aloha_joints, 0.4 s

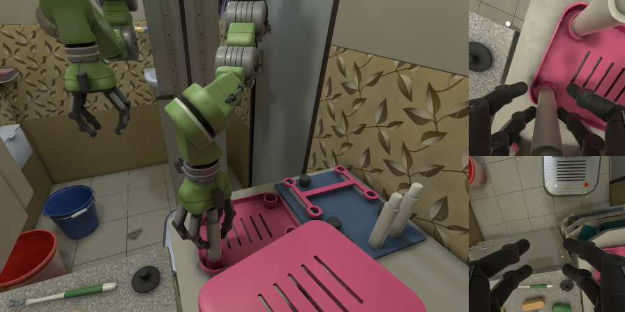R joints 1 -61 90 90 106 163 15, 335 -204 232, 0 0 -100, 0 100 0, 39, tips 18 -28 147, 18 27 146, -18 27 146, -18 -27 146. L joints -21 24 24 50 139 120 101, 568 7 90, 0 0 -100, -50 87 0, 46, tips 18 31 147, 18 -31 146, -18 -19 150, -18 19 151. Torso joints 837. Base. Camera 901 2 487, -82 15 -55, 18 98 -1
[-0.373, 0.411, 0.412, 0.868, 2.431, 2.088, 1.755, 0.37, 0.018, 0.031, 0.147, 0.018, -0.031, 0.146, -0.018, -0.019, 0.150, -0.018, 0.019, 0.151, 0.024, -1.063, 1.564, 1.562, 1.855, 2.853, 0.260, 0.31, 0.018, -0.028, 0.147, 0.018, 0.027, 0.146, -0.018, 0.027, 0.146, -0.018, -0.027, 0.146, 0.837, 0.000, 0.000, 0.000]

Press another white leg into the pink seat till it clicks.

[-0.372, 0.423, 0.376, 0.857, 2.461, 2.033, 1.785, 0.37, 0.018, 0.031, 0.147, 0.018, -0.032, 0.147, -0.018, -0.003, 0.146, -0.018, 0.003, 0.146, 0.024, -1.063, 1.564, 1.563, 1.855, 2.853, 0.260, 0.32, 0.018, -0.028, 0.147, 0.018, 0.028, 0.146, -0.018, 0.028, 0.146, -0.018, -0.028, 0.146, 0.837, 0.000, 0.000, 0.000]
